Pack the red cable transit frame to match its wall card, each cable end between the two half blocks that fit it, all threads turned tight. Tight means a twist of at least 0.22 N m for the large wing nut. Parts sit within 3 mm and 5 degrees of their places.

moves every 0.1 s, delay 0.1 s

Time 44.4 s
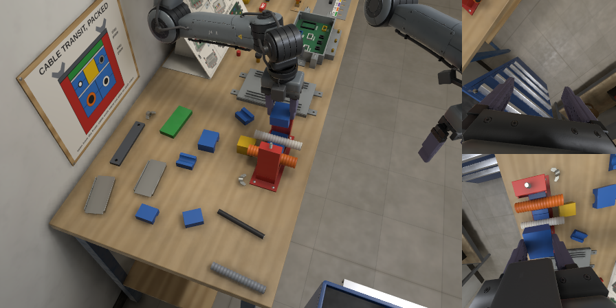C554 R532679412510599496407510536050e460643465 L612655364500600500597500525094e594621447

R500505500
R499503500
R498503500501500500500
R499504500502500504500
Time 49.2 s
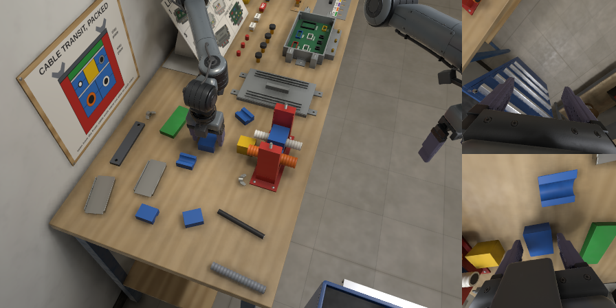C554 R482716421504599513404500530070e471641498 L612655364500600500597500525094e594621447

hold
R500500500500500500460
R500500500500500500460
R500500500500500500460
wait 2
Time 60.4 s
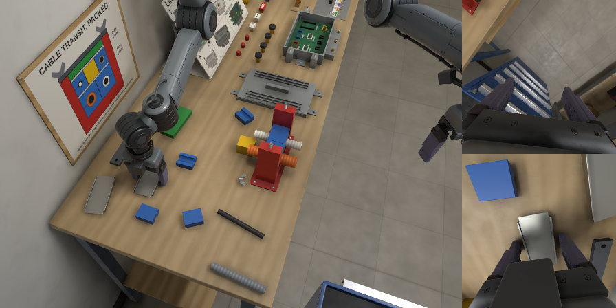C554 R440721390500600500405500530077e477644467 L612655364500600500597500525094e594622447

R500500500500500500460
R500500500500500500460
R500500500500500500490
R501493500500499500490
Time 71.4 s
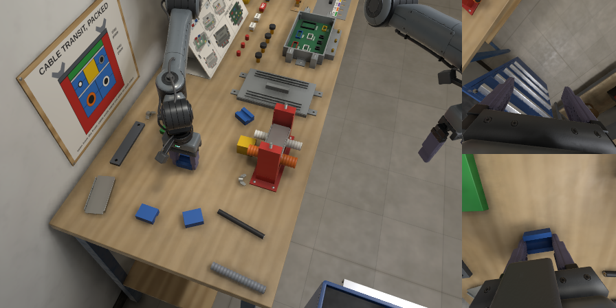C554 R465720402500600500595500468050e467643489 L612655364500600500597500525094e594621447

R500500500500500500490
R500497500500500500490
R501485501
R506473501
R520465503499500499500
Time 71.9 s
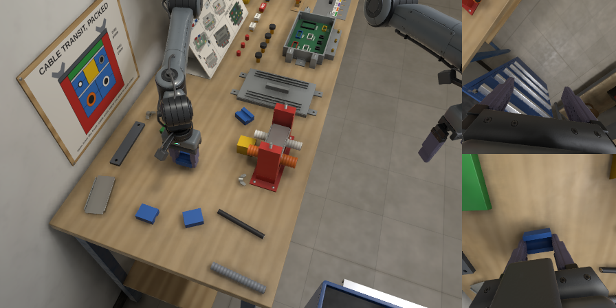C554 R466713402500600500595500468050e469642491 L612655364500600500597500525094e594621447

R535463506499501498500
R545466509500501498500
R550470509500501498500
R553471509500501498500
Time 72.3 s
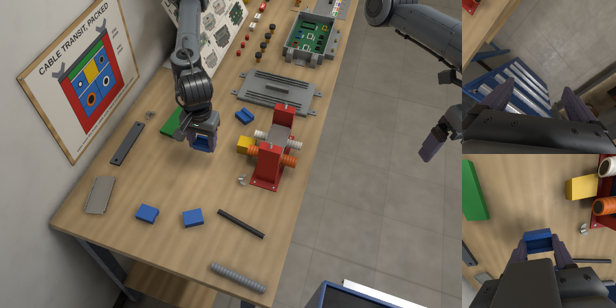C554 R484698405502600499594497467050e471641495 L612655364500600500597500525094e594621447

R554471510500501497500e497500499
R554471509499501497500e497501495
R553471509499501497500e500502490
R553470509
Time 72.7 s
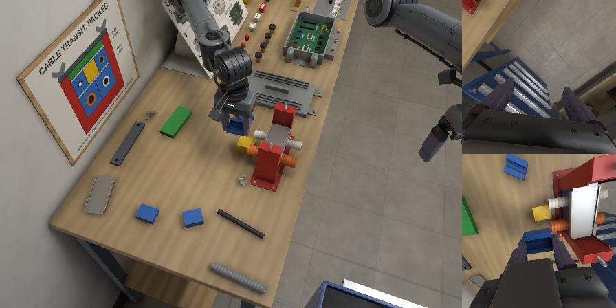C554 R505687409505600497594494466050e470642494 L612655364500600500597500525094e594621447

R553471509500501497500
R551476509499501497500
R547484508
R529502505500500499500
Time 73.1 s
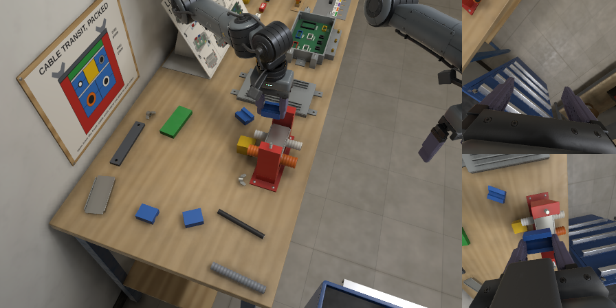C554 R530675413508600496593491465050e472643484 L612655364500600500597500525094e594621447

R511517502
R501515501
R499506500500500499500
hold
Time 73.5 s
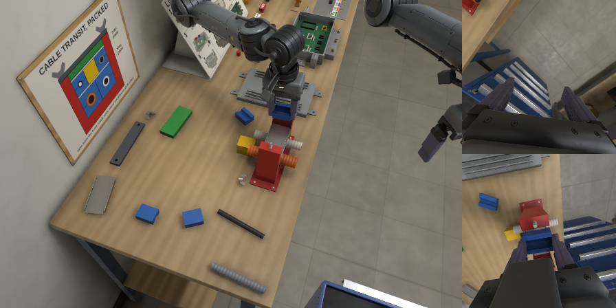C554 R533680413510599496593490465050e472643484 L612655364500600500597500525094e594621447

R500500500
hold
R500504499
R500509499501500500500
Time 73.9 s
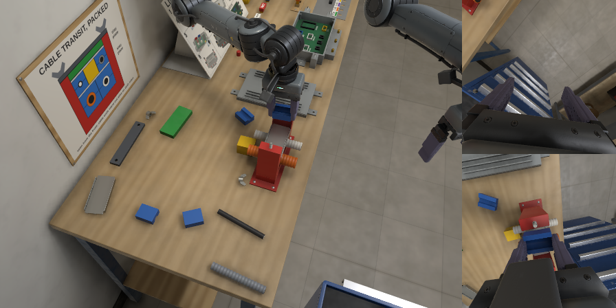C554 R533681413510599496593489465050e472643484 L612655364500600500597500525094e594621447

R500509499
R500506500
R498503500
R498502501
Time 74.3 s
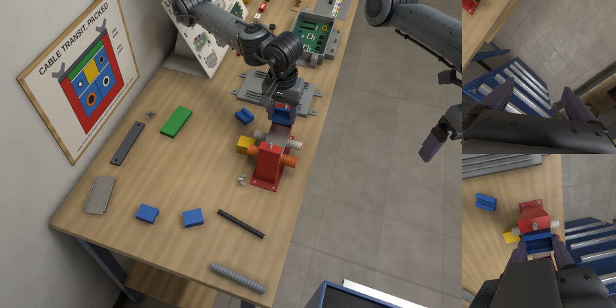C554 R533684413510599497593490464050e472643484 L612655364500600500597500525094e594621447

R499504500501500504500
R500507500503500508500
R500510500503500507500
R501513502502500504500
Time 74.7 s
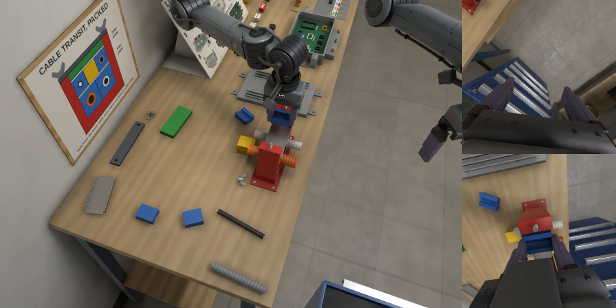C554 R533687413502600500593498464050e472644479 L612655363500600500597500525094e594621447

R501517502
R501520501
R501518500499500497500
R500513500498500495500
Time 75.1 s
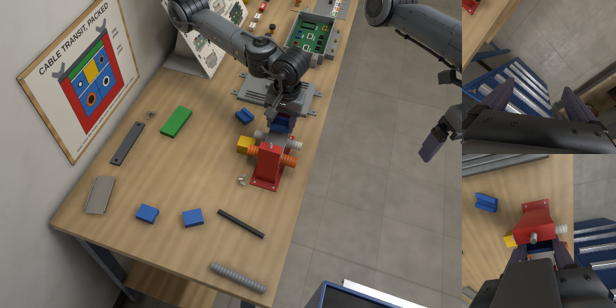C554 R533694413502600500593499464050e470644479 L612655363500600500597500525094e594621447

R500507501499500498500
R499502501501500502500
R499501501502500503500
R500502501501500502500
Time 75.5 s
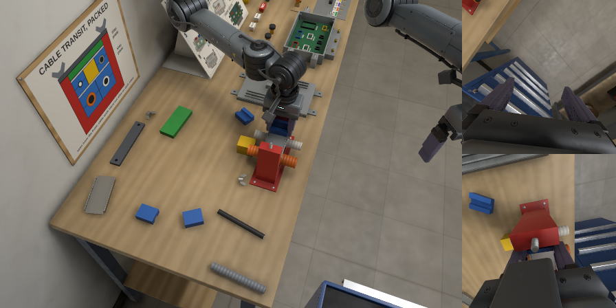C554 R533696413502600501593499464050e470644479 L613655363500600500597500525094e594621447

R500502501
R500501501500500501500
hold
hold
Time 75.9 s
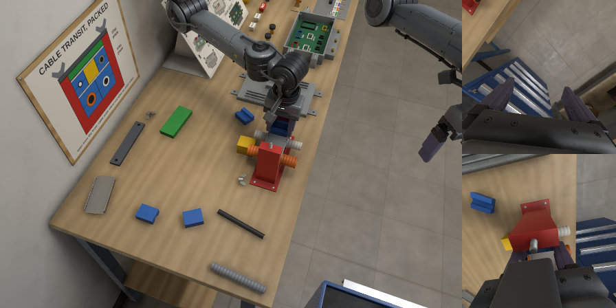C554 R533697413500600500593500464050e470644478 L612655363500600500597500525094e594621447

R500501501500500500510 L490509504497500499476
L480520508494501498500
L470531513490500497500
L468535516486499496500
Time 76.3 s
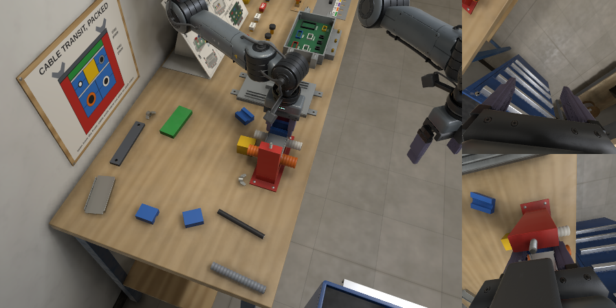C554 R533697413500600501593500464050e470644478 L605662366503600491597499525074e591629456

L468538522482499495500
R500499500 L471535525478499495500
R501490500 L475529529477503495500
R501480499 L478523532478507495500e569500563
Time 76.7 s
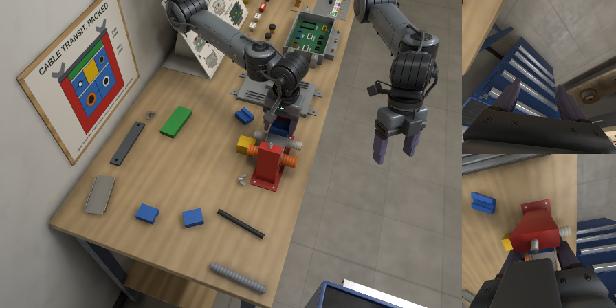C554 R533696414500600501593500464060e470644478 L593676376510593465597499526070e598639477

R501471498 L479519536478513497500e574485555
R498464499500502500500 L476517543478521498500e573473547
R491464494500509500500 L475513549481528499500e562468542
R479472485500521500500 L473510550485533501500e546469538
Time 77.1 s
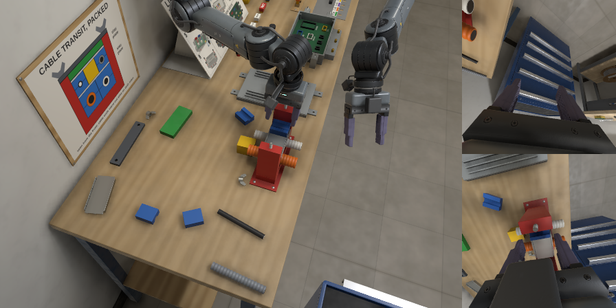C554 R531681413500600500591500458060e473644479 L581685396497575434600500495070e635630505

R470484478500530500500 L470507547489536502500e536471528
R466495475500534500500 L469506545494538502500e531473514
R465500475500536500500 L469505543499539500500e525477500
R464502474500536501500 L470504540501539498500e519483488
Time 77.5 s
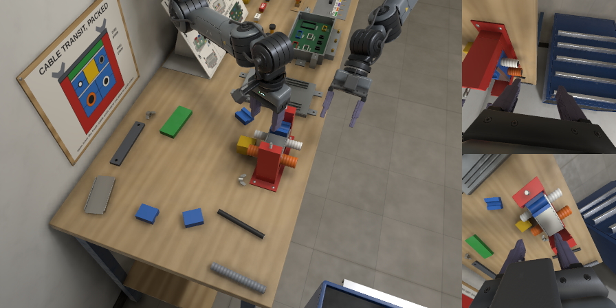C554 R519677404501600500565500424060e471644478 L569687415462568437586500449070e646622513

R464503474500536501500 L471504537503538496500
R465502475500536501500 L473505534505538494500
R465501475500536500500 L475505530505538491500
R464502474499535500500 L477505526504537489500
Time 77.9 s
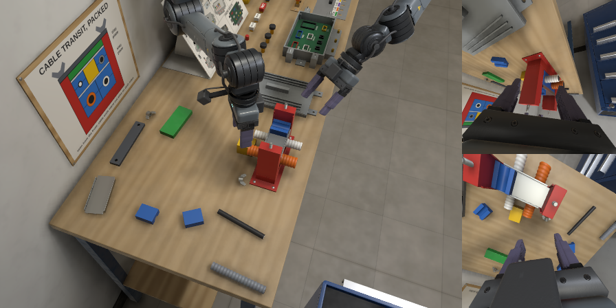C554 R503678393501600501516500401060e468644474 L556689432440574470545500411070e651617505

R465503475499534501500 L478505523503537488500
R466502476500534501500 L480505520501537486500
R471501479500530500500 L481505516499536485500e472505440
R478501485500522500500 L482506513498536485500e467501438
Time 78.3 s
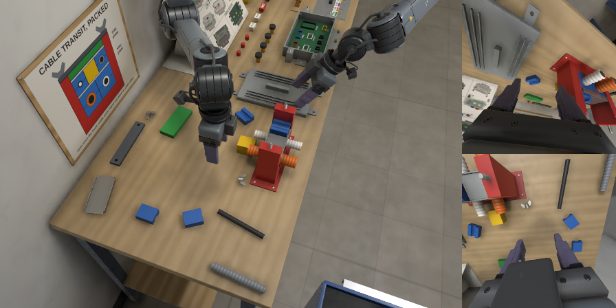C554 R488679383500600500464500407060e465644468 L546692444447585504491499400070e644621486

R486501491500513501500 L484506510496536486500e462498440
L483505507493536487500e461488436
R499500499500501500500 L483505505491536487500e458475431
L484506503490536488500e452467433
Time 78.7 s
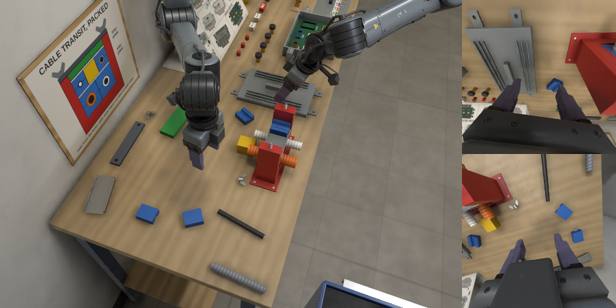C554 R483679379500600500448500414060e464643465 L537695449476595519435499424070e624616452

L484507502490536490500e448468445
L485507501489535492500e447473459
L484507501488535494500e450481473
L482507499488535496500
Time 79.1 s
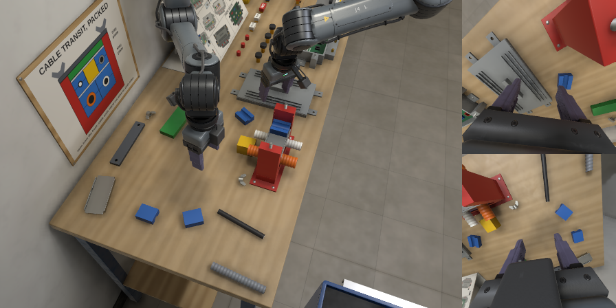C554 R483679379500600500448500414060e464643465 L530698450496600509405500469070e601605434

L481507498488536498500
L480507497488536499500e471499497
L480507496488536501500e479499499
L480507496489536503500e489501501
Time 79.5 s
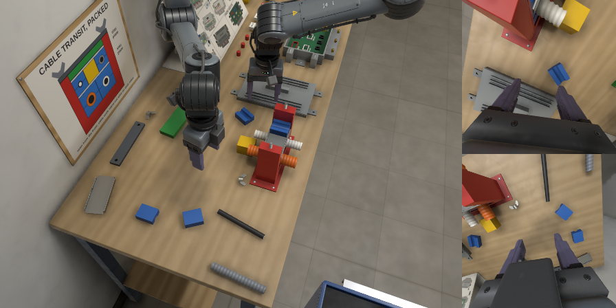C554 R483679379500600500448500414060e464643465 L523701449499600494401500517070e590603432

L480508496490536504500e499504502
L480508497491535505500e507507504
L482506497492530506500e510504502
L486504498494523505500e510502501
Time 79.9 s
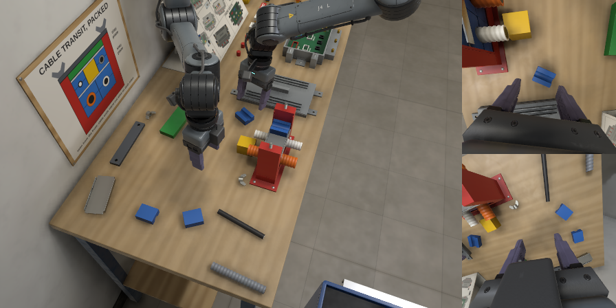C554 R483679379500600500448500414060e464643465 L514704448486598483424500565070e588605433

L492503499497515503500e508501501
L496501500499507502500e505501501
hold
L500500500
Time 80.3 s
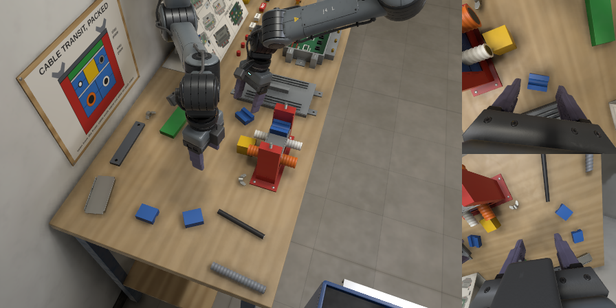C554 R483679379500600500448500414060e464643465 L511705447479596482437501578070e590606434

hold
L501508500
L500522500
L500530501e501518513
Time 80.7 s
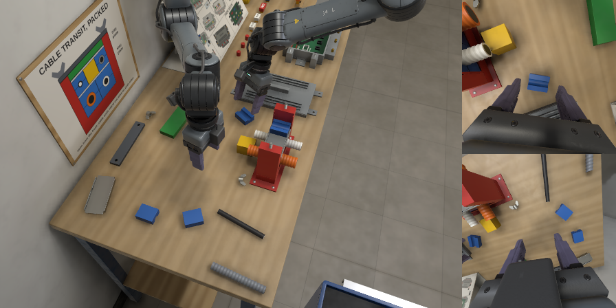C554 R483679379500600500448500414060e464644465 L511708447479596482437500578070e591606434

L500529501e502520516
L501521500
L500510500
L500502500
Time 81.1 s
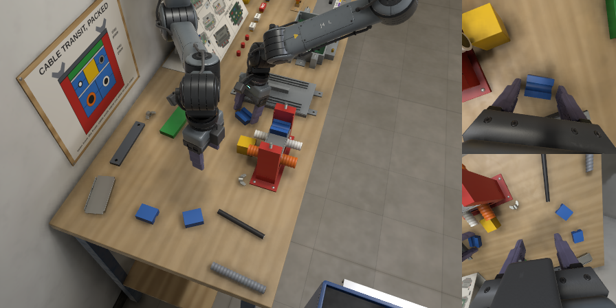C554 R483679379500600500448500414060e464643465 L511719447479596482437500578070e590613439

hold
hold
L500500499500499500460
L500500500500499500460
L500500500500500500460
